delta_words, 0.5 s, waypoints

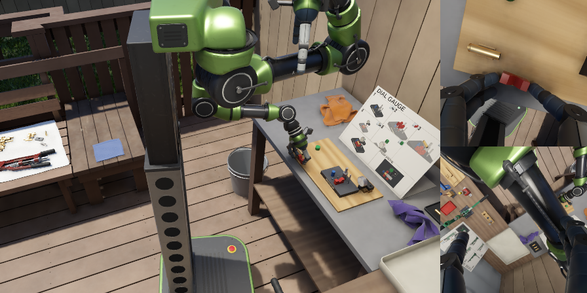R 188 416 809, 2 100 0, 15 0 99, 126, tips 0 -75 146, 12 74 147, -12 74 147. L 344 1134 1204, 19 98 8, 55 -4 -84, 43, tips 0 30 145, 12 -29 147, -12 -31 147. Base. Camera 2017, -1 66 75, 100 1 0

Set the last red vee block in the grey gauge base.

R right 0 tipaway 0 L right 0 close 20t500491500i500511500m500500500 B500500500
